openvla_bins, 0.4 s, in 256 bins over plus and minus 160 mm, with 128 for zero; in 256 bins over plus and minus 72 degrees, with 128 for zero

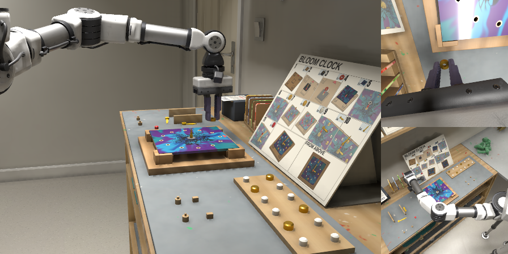R 67 -33 1186, 1 96 28, -94 10 -33, 19. Base. Camera 1182, 0 -96 -27

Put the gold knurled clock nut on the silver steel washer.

95 132 45 128 98 119 0 128 128 128
